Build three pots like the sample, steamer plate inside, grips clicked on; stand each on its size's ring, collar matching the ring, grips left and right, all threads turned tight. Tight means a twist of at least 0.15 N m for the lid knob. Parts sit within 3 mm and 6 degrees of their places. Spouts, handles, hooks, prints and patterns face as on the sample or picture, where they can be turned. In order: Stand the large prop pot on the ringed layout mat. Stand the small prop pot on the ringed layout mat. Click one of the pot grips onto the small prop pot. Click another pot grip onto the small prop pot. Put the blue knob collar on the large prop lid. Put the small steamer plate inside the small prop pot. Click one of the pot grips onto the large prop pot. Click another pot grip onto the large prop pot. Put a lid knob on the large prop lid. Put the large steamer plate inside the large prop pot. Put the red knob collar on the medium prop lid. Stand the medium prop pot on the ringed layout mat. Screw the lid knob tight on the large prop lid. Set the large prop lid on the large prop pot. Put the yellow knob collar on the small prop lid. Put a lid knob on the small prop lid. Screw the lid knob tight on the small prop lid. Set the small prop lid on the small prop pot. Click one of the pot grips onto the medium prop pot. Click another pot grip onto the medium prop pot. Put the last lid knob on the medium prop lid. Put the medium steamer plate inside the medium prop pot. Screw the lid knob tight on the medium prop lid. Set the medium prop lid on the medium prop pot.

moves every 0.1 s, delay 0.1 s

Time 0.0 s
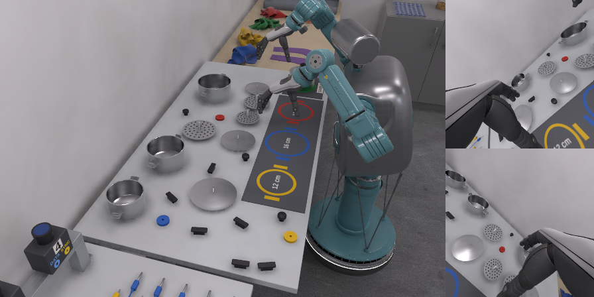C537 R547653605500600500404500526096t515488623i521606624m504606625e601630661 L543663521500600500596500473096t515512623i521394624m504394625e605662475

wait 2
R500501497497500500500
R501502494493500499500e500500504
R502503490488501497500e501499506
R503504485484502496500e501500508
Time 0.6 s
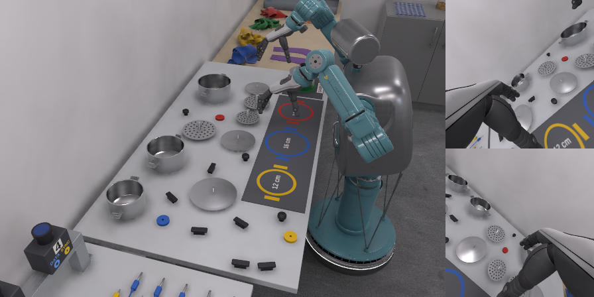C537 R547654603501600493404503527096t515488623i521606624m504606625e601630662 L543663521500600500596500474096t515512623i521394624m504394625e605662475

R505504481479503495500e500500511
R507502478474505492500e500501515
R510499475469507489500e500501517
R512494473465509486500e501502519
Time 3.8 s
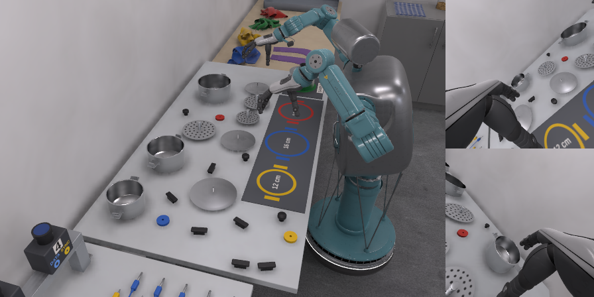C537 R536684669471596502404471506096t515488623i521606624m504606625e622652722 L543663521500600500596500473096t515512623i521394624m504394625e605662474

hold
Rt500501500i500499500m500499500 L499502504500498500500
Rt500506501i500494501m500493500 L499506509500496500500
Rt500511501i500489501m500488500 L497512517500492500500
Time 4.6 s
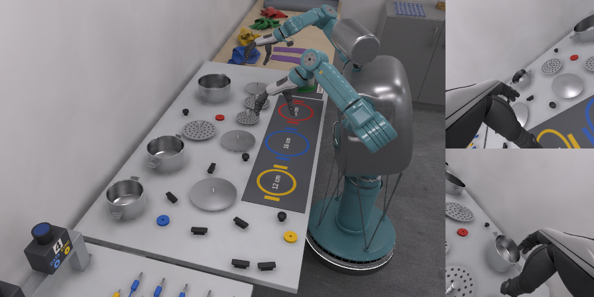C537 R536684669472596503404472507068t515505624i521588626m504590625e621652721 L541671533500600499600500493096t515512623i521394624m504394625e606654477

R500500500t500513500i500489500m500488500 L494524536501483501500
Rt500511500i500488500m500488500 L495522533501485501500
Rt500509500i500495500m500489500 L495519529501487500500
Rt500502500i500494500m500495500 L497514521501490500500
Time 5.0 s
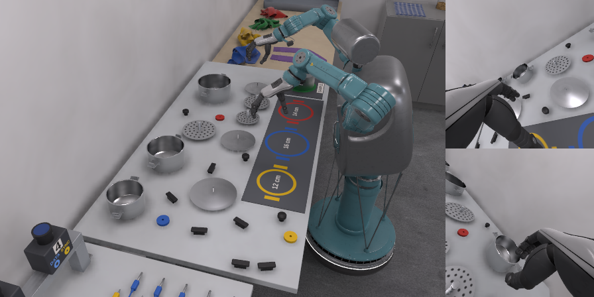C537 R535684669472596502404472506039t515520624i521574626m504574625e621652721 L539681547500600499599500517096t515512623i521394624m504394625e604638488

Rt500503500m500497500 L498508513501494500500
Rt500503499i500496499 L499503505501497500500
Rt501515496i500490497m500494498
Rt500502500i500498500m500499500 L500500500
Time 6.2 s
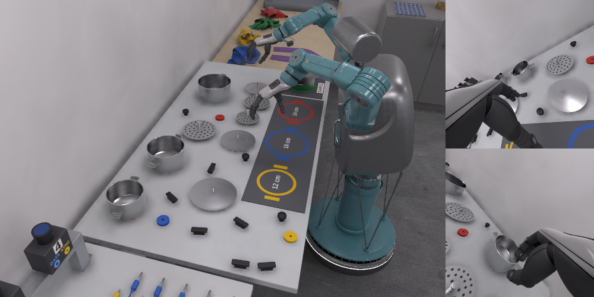C537 R535684669472596502404472506029t515525624i521569625m504569625e622650721 L538684552500600500597500525096t515512623i521394624m504394625e601629496

Re501491499 Le498486502
R500501500e501490499 L500501500e498485502
Re501489498 Le497484502
Re501488498 Le497482503
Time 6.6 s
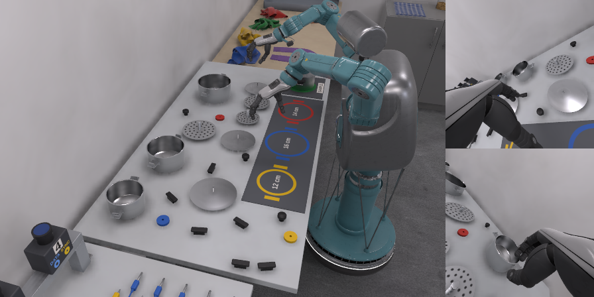C537 R535684669472596502404472506029t515525624i521569625m504569625e623647721 L538684552500600500597500525096t515512623i521394624m504394625e601623496

R500501500e501487498 Le496480503
Re500487498 Le495480504
Re500487498 Le494480504
Re500487498 Le494480505
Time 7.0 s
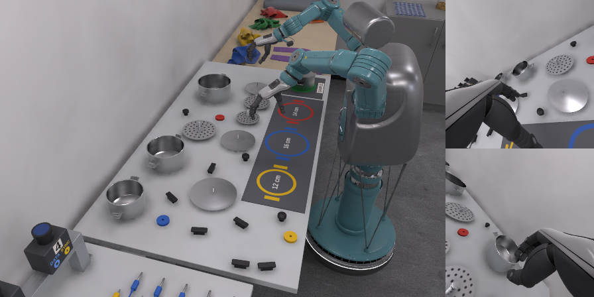C537 R535684669472596502404472506029t515525624i521569625m504569625e623641720 L538684552501600500597499525096t515512623i521394624m504394625e599615498

Re500487497 Le493480505
Re500487497 Le492480505
Re500486497 Le492480506
Re499487497 Le492481506
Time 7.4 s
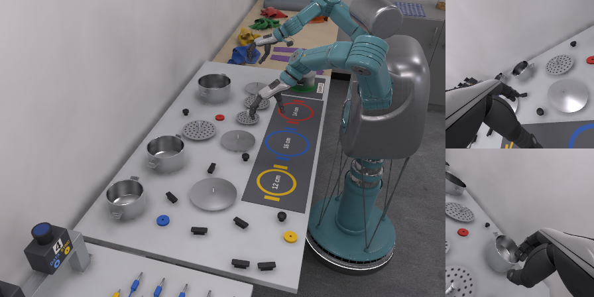C537 R535684669472596502404472506029t515525624i521569625m504569625e623635719 L538684552501600500597499525096t515512623i521394624m504394625e596607500

Re499488497 Le491483506
Re499488497 Le491484505
Re499488497 Le491485505
Re499489497 Le491486505
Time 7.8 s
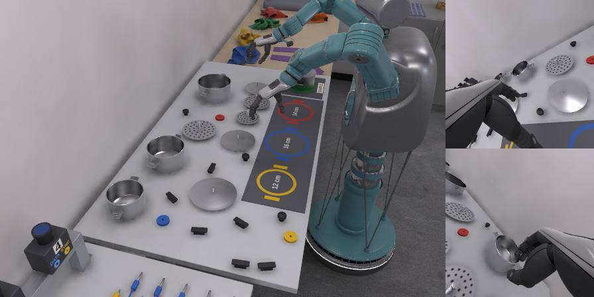C537 R535684669472596502404472506029t515525624i521569625m504569625e623630718 L538684552501600500597499525096t515512623i521394624m504394625e593599502

Re499490497 Le491487505
Re499490497 L500499500e491487505
R500499500e499490497 Le490488505
Re499491497 Le491490505
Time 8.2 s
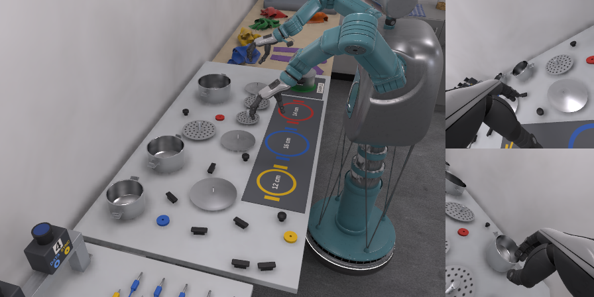C537 R535684669472596502404472506029t515525624i521569625m504569625e623625717 L538684552501600500597499525096t515512623i521394624m504394625e589593505

Re499493497 Le493493504
Re499494498 Le495494503
R500499500e500495498 Le496495502
Re500497499
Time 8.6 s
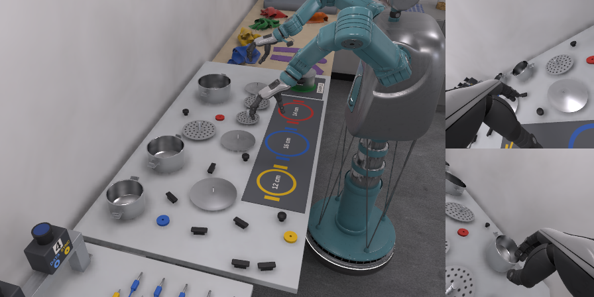C537 R535684669472596502404472506029t515525624i521569625m504569625e622622716 L538684552501600500597499525096t515512623i521394624m504394625e586590506

L500499500
R500499500
L500499500
hold
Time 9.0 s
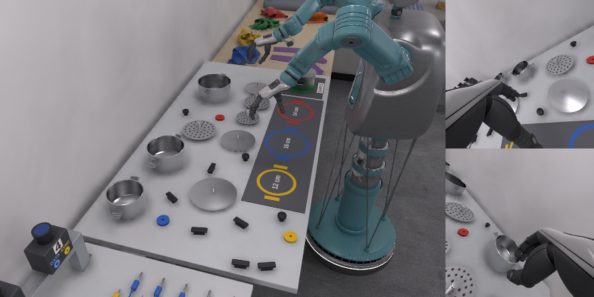C537 R535684669472596502404472506029t515525624i521569625m504569625e622621715 L538684552500600500597500525096t515512623i521394624m504394625e585589507

hold
hold
hold
R496504501 L500501500
R490509502501499501500 L500502500e497504496
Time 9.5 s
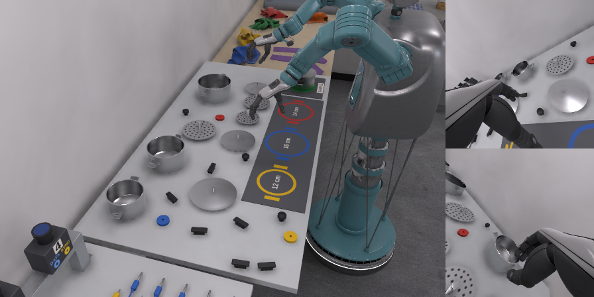C537 R535684669472596502404472506029t515525624i521569625m504569625e622621715 L538684552500600500597500525096t515512623i521394624m504394625e585589507

R480516504501499502500 L500505500e494511495
R471523506500498503500 L500507500e494512494
R463531508500498504500 L500510500500500501500e493514497
R460533509500498504500 L500511500e493514497
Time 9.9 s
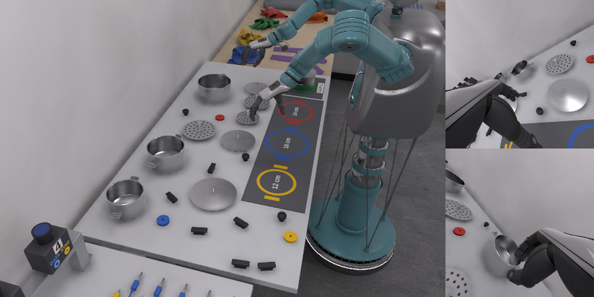C537 R528690670470595502405470504029t515525624i521569625m504569625e618626713 L538686552500600500597500525096t515512623i521394624m504394625e583592505

R462531508500498504500 L500510500e494513496
R466526507500498504500 L499508500e495511496
R475519505500498504500 L500506500e497509495
R484512503 Le498509496
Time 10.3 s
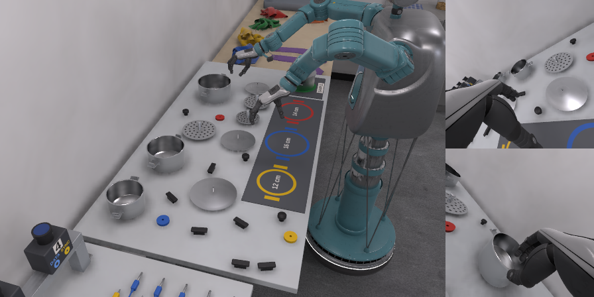C537 R512703674465594501406465501029t515525624i521569625m504569625e610636704 L538690552500600500597500525096t515512623i521394624m504394625e580597503

R493505502 L500501500
R498501501 L500500500
hold
hold
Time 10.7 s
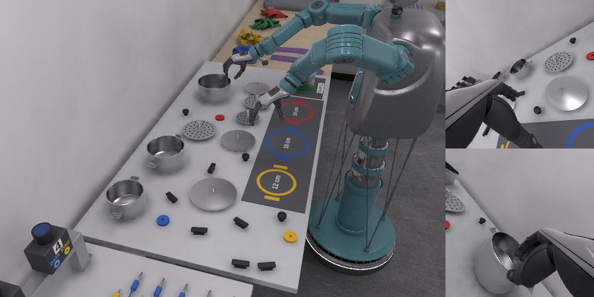C537 R507706675463593501407463500029t515525624i521569625m504569625e608640702 L538691552499600500597500525096t515512623i521394624m504394625e580599502

R499504500 L500500500
R499509499
R499515498499500500500
R499519499
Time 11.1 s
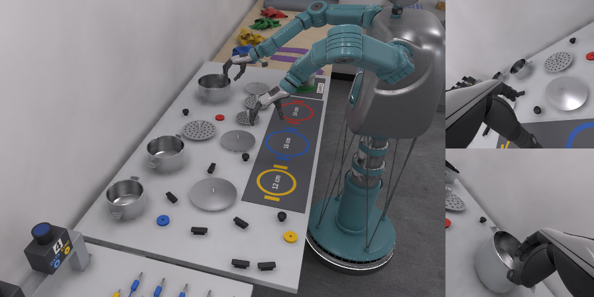C537 R507709675463593501407463500029t515525624i521569625m504569625e608642701 L538691552499600500597500525096t515512623i521394624m504394625e580599502

R499521500
R499518500500500501500
R500515499
R500511500
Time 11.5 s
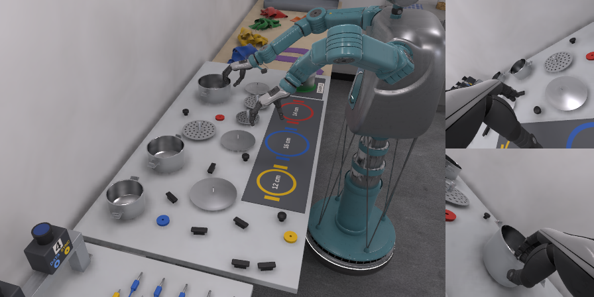C537 R507717674462593500407462501029t515525624i521569625m504569625e608649699 L538691552500600500597500525096t515512623i521394624m504394625e580599502

R500506500
R500502500
hold
hold
Rt500503500i500497500m500498500
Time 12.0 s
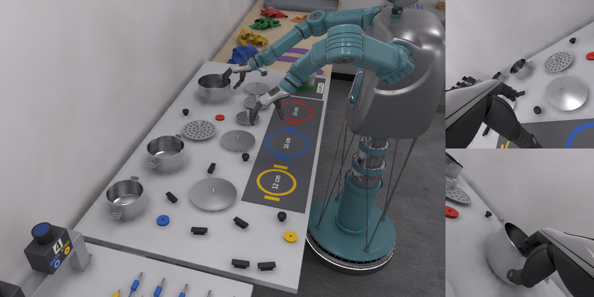C537 R507719674462593500407462501029t515525624i521569625m504569625e608652698 L538691552499600500597500525096t515512623i521394624m504394625e580599502

Rt500505500i500495500m500496500
Ri500495500m500496500
Rt500504500i500495500m500496500
Rt500504500i500495500m500496500
Ri500495500m500496500
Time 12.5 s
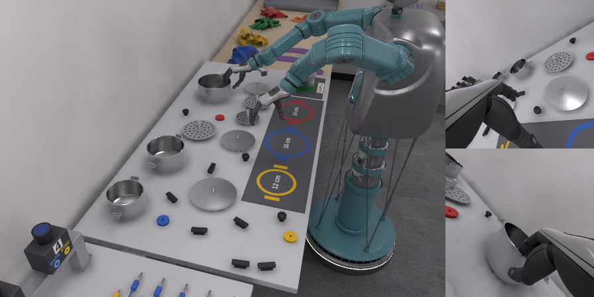C537 R507719674462593500407462501019t516530624i521564625m504565625e608652698 L538691552499600500597500525096t515512623i521394624m504394625e580599502

Rt500504500i500495500m500496500
Rt499504500i500495500m500496500
Rt499504500i500494500m500496500
Rt500504500i500494500m500495500
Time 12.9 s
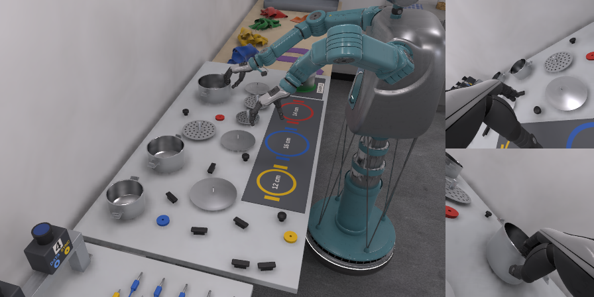C537 R507719674462593500407462501009t515534624i521557626m504560625e608652698 L538691552499600500597500525096t515512623i521394624m504394625e580599502

Rt500504500i500495500m500495500
Rt500504500i500499499m500495500
Rt500499500m500495500
Rt501508497i499492497m500498499
